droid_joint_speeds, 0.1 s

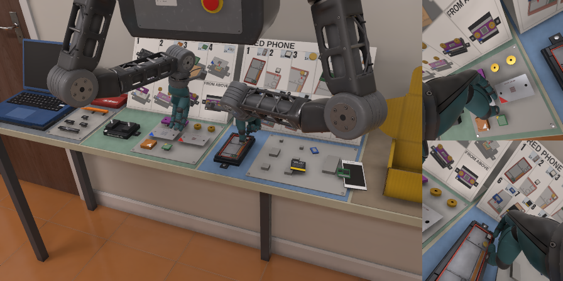R joints -23 24 -62 114 -46 -70 76, 180 -31 30, 1 0 -100, 100 -3 1, 8, tips 18 30 107, 18 63 108, 6 44 74, -10 40 66. L joints -36 15 -19 126 -6 -94 34, 153 193 54, -64 0 -77, -75 -24 62, 15, tips 15 -32 124, 21 -62 126, 4 -62 125, -12 -63 122. Torso joints 519. Camera -881 -403 743, 77 36 -54, 38 -92 -7

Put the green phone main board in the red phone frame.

[-0.15, 0.46, 0.12, 0.36, 0.10, 0.13, 0.02, 0.79, 0.000, 0.000, 0.000, 0.000, 0.000, 0.000, 0.000, 0.000, 0.000, 0.000, 0.000, 0.000, 0.00, 0.00, 0.00, 0.00, 0.00, 0.00, 0.00, 0.84, 0.000, 0.000, 0.000, 0.000, 0.000, 0.000, 0.000, 0.000, 0.000, 0.000, 0.000, 0.000, 0.000]
